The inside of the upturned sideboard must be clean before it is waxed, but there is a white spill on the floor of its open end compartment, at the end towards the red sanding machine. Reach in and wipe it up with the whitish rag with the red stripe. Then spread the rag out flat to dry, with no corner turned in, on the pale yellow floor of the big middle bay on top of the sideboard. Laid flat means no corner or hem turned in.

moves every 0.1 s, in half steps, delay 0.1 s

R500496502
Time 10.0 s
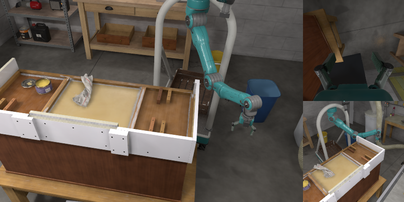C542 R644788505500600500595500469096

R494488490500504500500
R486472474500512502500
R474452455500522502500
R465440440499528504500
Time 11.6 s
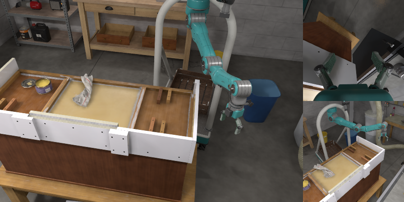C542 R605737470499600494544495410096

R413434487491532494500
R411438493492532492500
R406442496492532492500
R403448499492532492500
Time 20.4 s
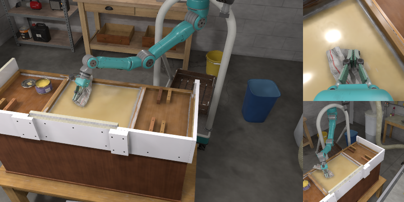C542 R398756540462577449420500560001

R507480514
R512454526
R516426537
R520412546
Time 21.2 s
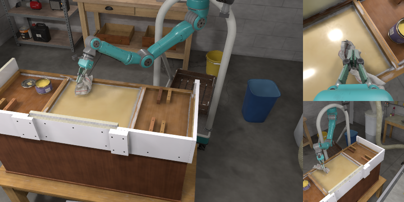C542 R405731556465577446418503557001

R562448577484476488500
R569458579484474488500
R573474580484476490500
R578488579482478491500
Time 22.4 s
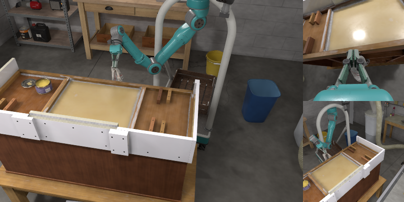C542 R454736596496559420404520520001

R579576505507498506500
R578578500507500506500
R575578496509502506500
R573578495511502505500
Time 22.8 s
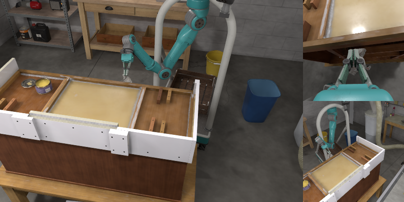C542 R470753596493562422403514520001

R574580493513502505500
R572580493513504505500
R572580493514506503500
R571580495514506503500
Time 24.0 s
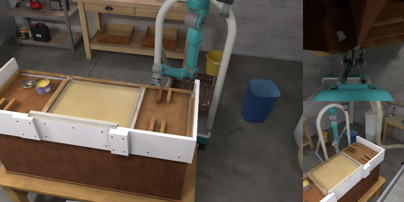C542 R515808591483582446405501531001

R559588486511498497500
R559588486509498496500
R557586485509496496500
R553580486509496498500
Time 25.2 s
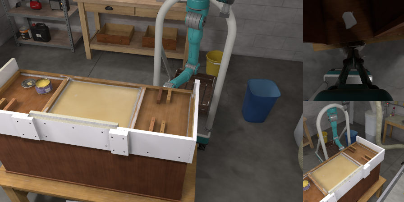C542 R536841585488590457404500528001

R498498500
R496498501
hold
hold
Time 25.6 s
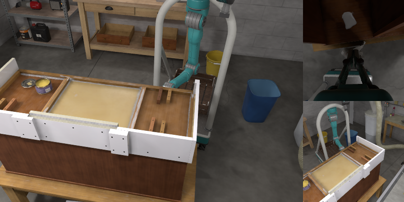C542 R536841585488589457404500528001

hold
hold
R499506479501498502500
R499514454501494504500
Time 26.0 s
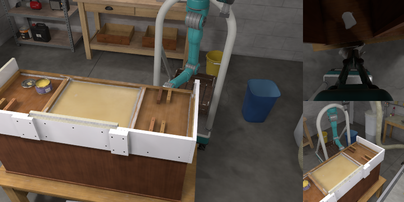C542 R536842584488590457404500528001

R497522429503492505500
R496528415503490505500
R496530406502488507500
R496530406504488507500
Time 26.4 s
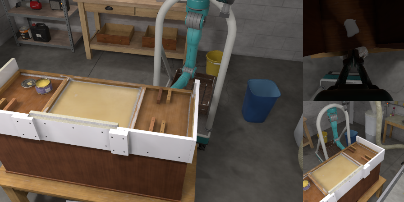C542 R535848568487590459402496521001

R494530404504490507500
R494530404502490507500
R496530404502488507500
R496530404502488507500
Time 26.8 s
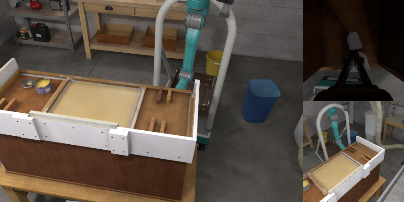C542 R534855546485591461401490513001

R494530404502488507500
R494530404502488507500
R494530404504488507500
R495530408504488509500
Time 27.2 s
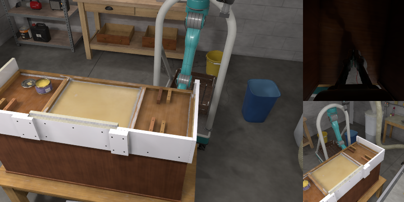C542 R533863525484591462401485504001

R502532424502490507500
R510536451502490507500
R520532501
R527526543
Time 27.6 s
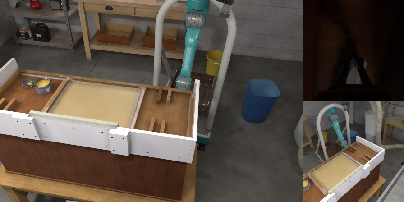C542 R534871511482591464402479496001

R521524550
R514522536
R507518520
R503518513
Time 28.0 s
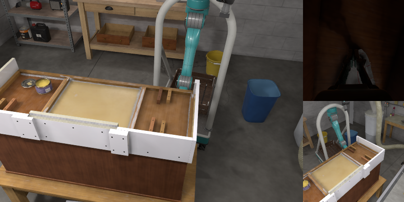C542 R538876520482591463402479496001

R502516507
R501516506
R501510504
hold
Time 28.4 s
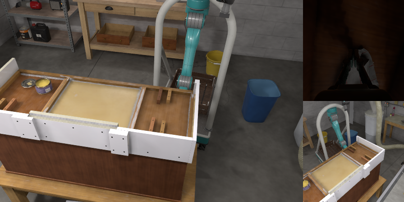C542 R539880521482591463402479496001

hold
hold
R498498501
R480498507
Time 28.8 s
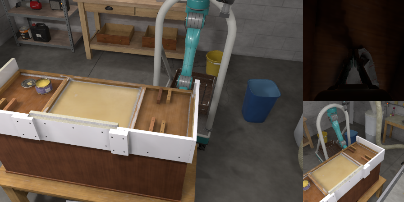C542 R539880521482591463402479496001

R457498514
R446500520
R444500519
R442498519
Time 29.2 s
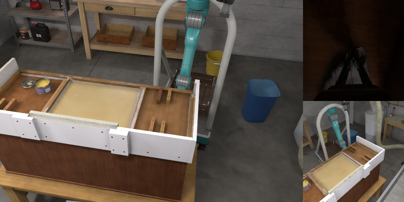C542 R529881524483591463402480496001

R444500519500500500500
R458502519
R480502516
R517502508
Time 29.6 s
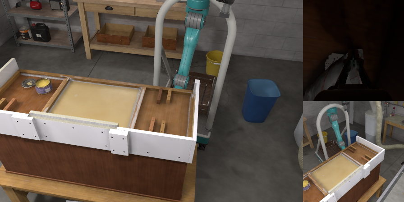C542 R519881528483591463402480496001

R549502502
R564502499
R566504500
R566504500
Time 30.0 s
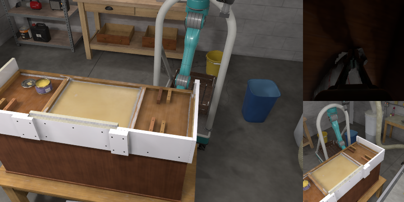C542 R528881528482591463402479496001

R558504500
R518504509
R475504517
R452504521
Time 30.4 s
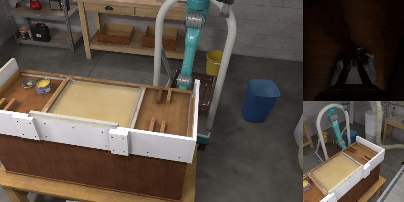C542 R535881528482591463402479496001

R443504521
R441504523
R443504523
R447504522
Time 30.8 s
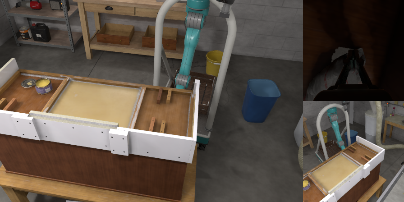C542 R523881532483591463402480496001

R460504519
R500504510
R540504504
R562504501
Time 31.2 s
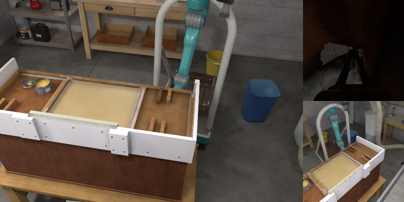C542 R519881535483591463402480496001

R568504498
R568504498
R564504499
R551504502
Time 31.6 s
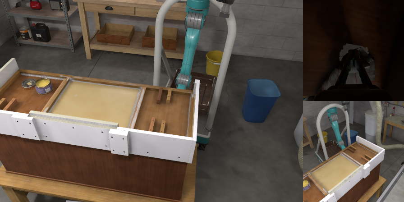C542 R532881534482591463402479496001

R532504506
R495504513
R462504520
R445504522
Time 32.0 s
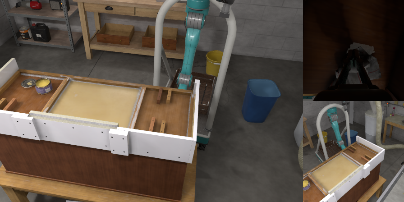C542 R534881535483591463402480496001

R441504521
R441504521
R443504521
R465504518
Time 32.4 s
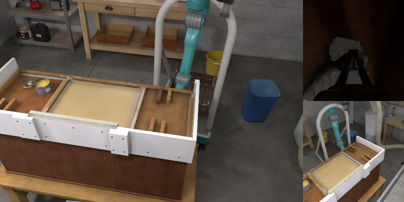C542 R522881539483591463402480496001

R487504513
R498504510
hold
hold
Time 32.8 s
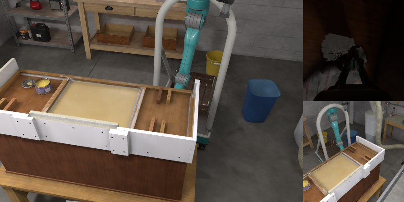C542 R519881541483591463402480496001

hold
R503504503
R524504502
R549504500
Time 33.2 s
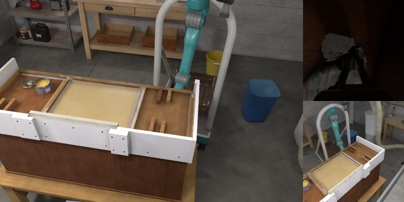C542 R519881541483591463402480496001

R564504499
R566504500
R566506498
R564504499500498498500
